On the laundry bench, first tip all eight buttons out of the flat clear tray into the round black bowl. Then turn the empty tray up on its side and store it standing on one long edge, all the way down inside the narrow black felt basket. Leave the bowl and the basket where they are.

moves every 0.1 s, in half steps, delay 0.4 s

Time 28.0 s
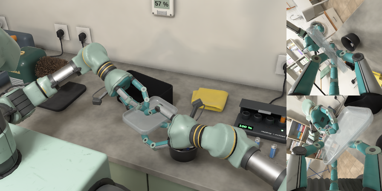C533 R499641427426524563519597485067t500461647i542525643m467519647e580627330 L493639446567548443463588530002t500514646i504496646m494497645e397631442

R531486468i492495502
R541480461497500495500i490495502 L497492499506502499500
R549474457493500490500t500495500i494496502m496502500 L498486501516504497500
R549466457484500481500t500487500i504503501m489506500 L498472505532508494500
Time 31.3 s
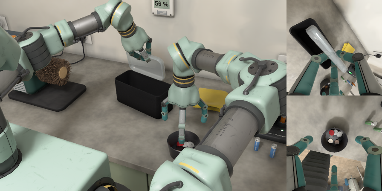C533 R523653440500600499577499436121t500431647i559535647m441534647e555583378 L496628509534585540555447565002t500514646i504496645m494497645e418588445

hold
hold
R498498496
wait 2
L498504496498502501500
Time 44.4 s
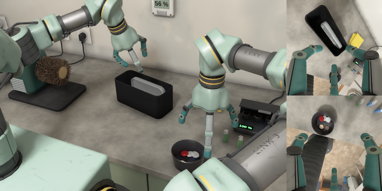C533 R537635411500600501577501436142t500418646i571541647m429541647e573572351 L488627497530592525563462568070t500543647i537479647m463478647e411585446

hold
hold
hold
hold
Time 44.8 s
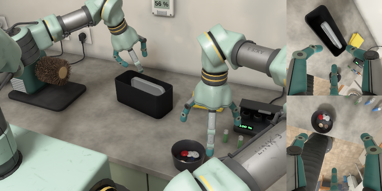C533 R537633410500600500577500436142t500418646i571541647m429541647e574571349 L488627497530592525563462568070t500543647i537479647m463478647e411585446

hold
hold
hold
hold
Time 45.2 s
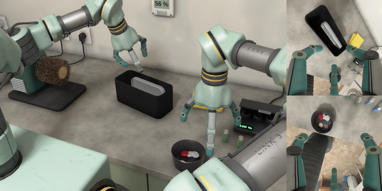C533 R537633410500600500577500436142t500418646i571541647m429541647e573571349 L488627497530592525563462568070t500543647i537479647m463478647e411585446

hold
hold
hold
hold
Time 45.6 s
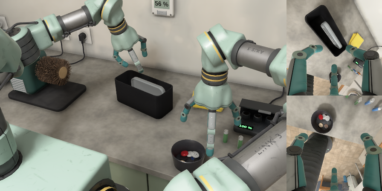C533 R537633410500600500577500436142t500418646i571541647m429541647e573571350 L488627497530592525563462568070t500543647i537479647m463478647e411585446

done
